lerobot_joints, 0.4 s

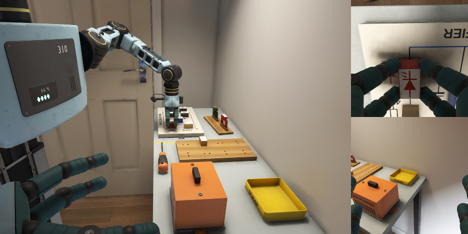R joints -12 5 45 140 -89 89 -133, 383 -258 257, 69 71 -17, 71 -70 -2, 112, tips 19 -66 131, 19 66 131, -19 66 131, -19 -66 131. L joints 49 107 -76 123 85 -62 -57, 299 448 47, 0 0 -100, -25 97 0, 17, tips 18 16 130, 19 -17 131, -19 -16 131, -19 18 130. Torso joints 704. Base. Camera 481 -428 435, -17 91 -37, 98 19 1
{"right_j1.pos": -11.7, "right_j2.pos": 4.9, "right_j3.pos": 45.2, "right_j4.pos": 140.2, "right_j5.pos": -88.7, "right_j6.pos": 88.5, "right_j7.pos": -133.3, "right_grip.pos": 100, "right_thumb_x.pos": 18.6, "right_thumb_y.pos": -65.8, "right_thumb_z.pos": 131.2, "right_index_x.pos": 18.6, "right_index_y.pos": 65.7, "right_index_z.pos": 131.2, "right_middle_x.pos": -18.6, "right_middle_y.pos": 65.7, "right_middle_z.pos": 131.2, "right_ring_x.pos": -18.6, "right_ring_y.pos": -65.7, "right_ring_z.pos": 131.2, "left_j1.pos": 49.0, "left_j2.pos": 106.6, "left_j3.pos": -76.2, "left_j4.pos": 122.6, "left_j5.pos": 85.5, "left_j6.pos": -62.3, "left_j7.pos": -57.0, "left_grip.pos": 15, "left_thumb_x.pos": 18.5, "left_thumb_y.pos": 16.5, "left_thumb_z.pos": 130.1, "left_index_x.pos": 18.6, "left_index_y.pos": -16.7, "left_index_z.pos": 130.5, "left_middle_x.pos": -18.6, "left_middle_y.pos": -15.9, "left_middle_z.pos": 130.7, "left_ring_x.pos": -18.6, "left_ring_y.pos": 17.5, "left_ring_z.pos": 130.4, "t1.pos": 703.6, "forward.pos": 0.0, "left.pos": 0.0, "turn_left.pos": 0.0}

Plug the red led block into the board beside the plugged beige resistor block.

{"right_j1.pos": -11.7, "right_j2.pos": 4.9, "right_j3.pos": 45.1, "right_j4.pos": 140.2, "right_j5.pos": -88.7, "right_j6.pos": 88.5, "right_j7.pos": -133.3, "right_grip.pos": 100, "right_thumb_x.pos": 18.6, "right_thumb_y.pos": -65.8, "right_thumb_z.pos": 131.2, "right_index_x.pos": 18.6, "right_index_y.pos": 65.7, "right_index_z.pos": 131.2, "right_middle_x.pos": -18.6, "right_middle_y.pos": 65.7, "right_middle_z.pos": 131.2, "right_ring_x.pos": -18.6, "right_ring_y.pos": -65.7, "right_ring_z.pos": 131.2, "left_j1.pos": 48.4, "left_j2.pos": 105.8, "left_j3.pos": -76.9, "left_j4.pos": 121.9, "left_j5.pos": 84.6, "left_j6.pos": -61.3, "left_j7.pos": -56.7, "left_grip.pos": 1, "left_thumb_x.pos": 18.0, "left_thumb_y.pos": -7.1, "left_thumb_z.pos": 118.4, "left_index_x.pos": 18.6, "left_index_y.pos": 18.8, "left_index_z.pos": 108.8, "left_middle_x.pos": -18.6, "left_middle_y.pos": 17.8, "left_middle_z.pos": 109.3, "left_ring_x.pos": -18.6, "left_ring_y.pos": -16.8, "left_ring_z.pos": 110.0, "t1.pos": 703.6, "forward.pos": 0.0, "left.pos": 0.1, "turn_left.pos": 0.0}
